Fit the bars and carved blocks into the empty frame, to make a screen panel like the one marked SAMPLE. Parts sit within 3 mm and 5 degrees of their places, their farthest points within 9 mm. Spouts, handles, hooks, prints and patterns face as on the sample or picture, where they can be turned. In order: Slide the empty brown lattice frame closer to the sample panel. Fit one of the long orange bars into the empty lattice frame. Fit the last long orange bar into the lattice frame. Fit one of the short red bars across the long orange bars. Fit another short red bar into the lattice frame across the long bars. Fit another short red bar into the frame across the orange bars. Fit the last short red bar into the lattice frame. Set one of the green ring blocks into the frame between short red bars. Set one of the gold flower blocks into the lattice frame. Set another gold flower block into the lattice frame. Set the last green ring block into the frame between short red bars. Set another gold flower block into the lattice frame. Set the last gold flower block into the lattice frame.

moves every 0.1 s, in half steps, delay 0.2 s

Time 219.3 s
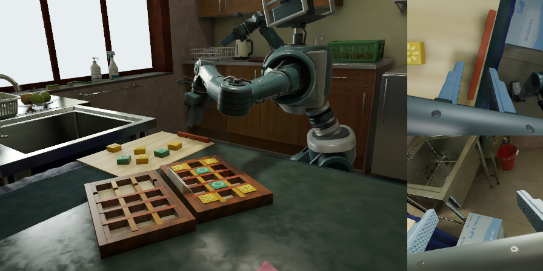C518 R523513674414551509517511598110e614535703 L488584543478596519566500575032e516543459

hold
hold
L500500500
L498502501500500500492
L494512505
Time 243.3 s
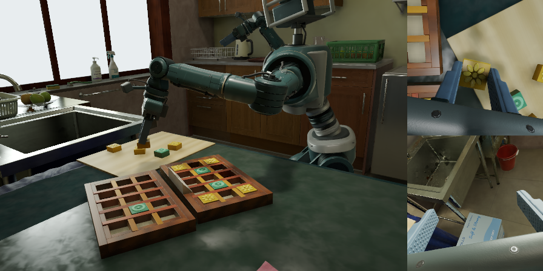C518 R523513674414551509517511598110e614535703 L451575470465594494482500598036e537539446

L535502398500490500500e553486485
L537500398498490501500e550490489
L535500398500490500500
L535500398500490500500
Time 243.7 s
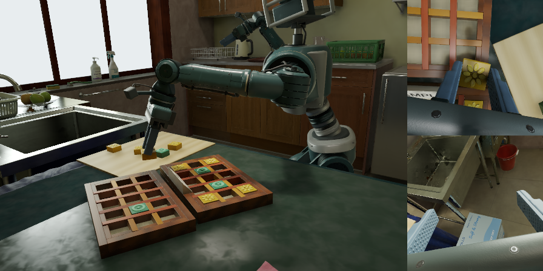C518 R523513674414551509517511598110e614535703 L459575445466594491474500596036e552534442

L535500398500490500500
L534500397498490501500
L535500398498490501500
L536502400500490500500
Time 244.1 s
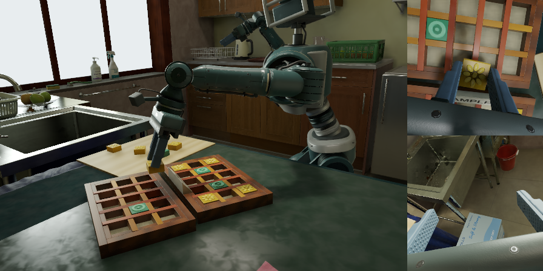C518 R523513674414551509517511598110e614535703 L466575425467594489467500594036e558532441

L534506406500492500500
L525524423497494499500
L518542445497494499500
L509546469e497514499
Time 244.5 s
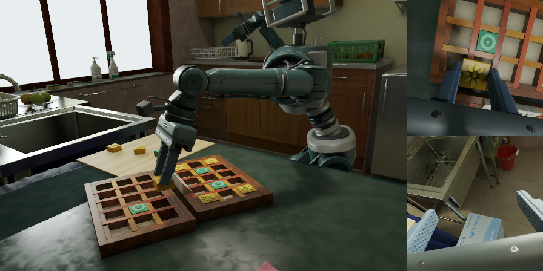C518 R523513674414551509517511598110e614535703 L473576404467594487461500592036e560531441

L504538489e500508500
L499520498e500504500
L500506500e500502500
hold
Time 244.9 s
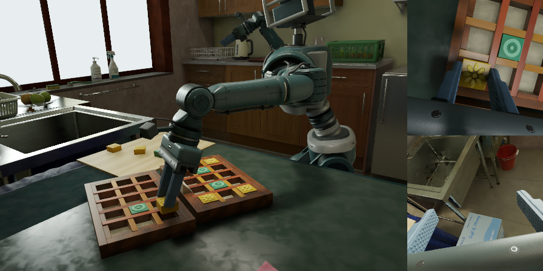C518 R523513674414551509517511598110e614535704 L475585398468594485459501591036e559533441

hold
hold
L501504502
L501510502503500501500
L501512502
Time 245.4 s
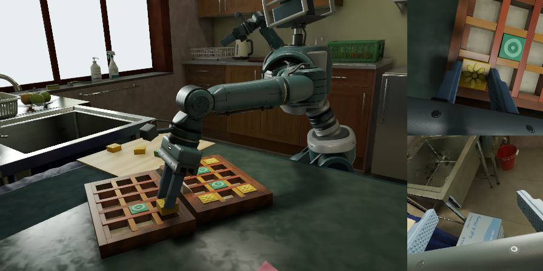C518 R523513674414551509517511598110e614535703 L475585398468594485459501591036e559533441

L498510501
L498508501
L500508500
L500508500
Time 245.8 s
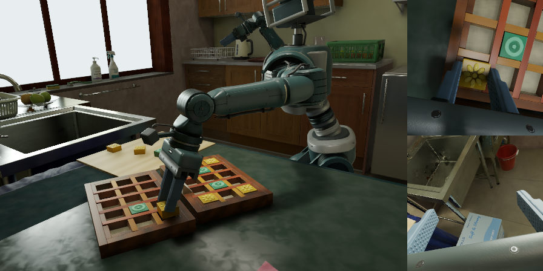C518 R523513674414551509517511598110e614535703 L475587399468594486459499591036e559533441

L500508500
L500510500
L500510500
L500508500
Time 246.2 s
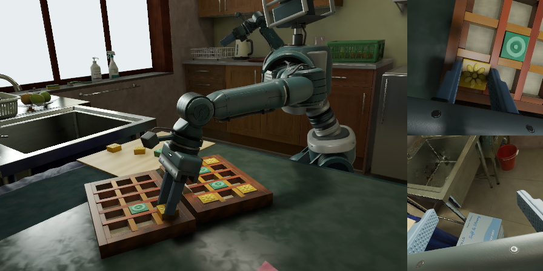C518 R523513674414551509517511598110e614535703 L475589399468594486459499591036e559533441

L500508500
L501508502
L500506500
hold
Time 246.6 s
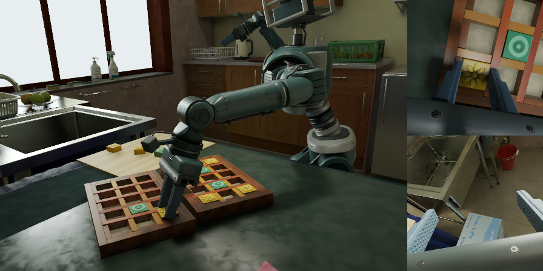C518 R523513674414551509517511598110e614535703 L475591399467594486459499591036e559534441

hold
L500504500500500500510
L500502500500500500507
hold
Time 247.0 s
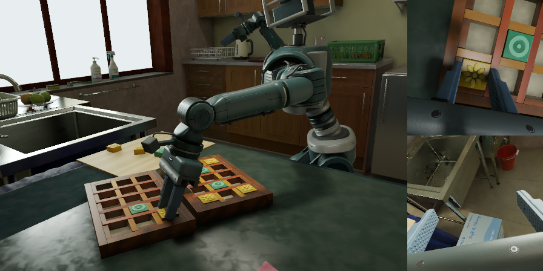C518 R523513674414551509517511598110e614535703 L475591399467593486459499591036e559534441

hold
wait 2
L499482503
L497464508
L492460533500502500500
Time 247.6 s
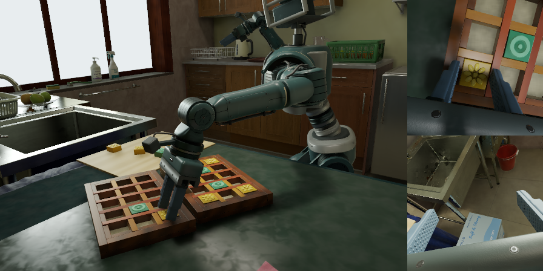C518 R523513674414551509517511598110e614535703 L475591398467593486459500591043e559533441

L480468565500506500507
L472480589500508500500
L468492600500508500500
L466500605500510500500e491506500
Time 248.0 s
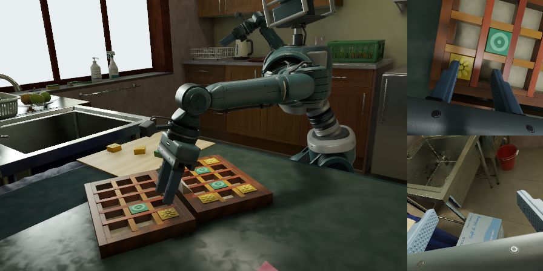C518 R523513674414551509517511598110e614535704 L473584406467593487461499592048e561532441

L467502607500510500500
L466500605500508500500
L466500605502510499500
L467500607502510499500
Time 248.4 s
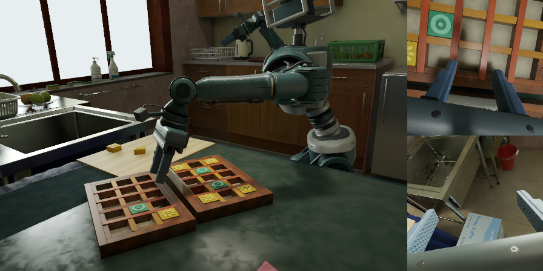C518 R523513674414551509517511598110e614535704 L466583428466593488468500595050e560532441

L467500607500510500500
L467500607500510500500
L466500605500510500500
L466500605502508499500
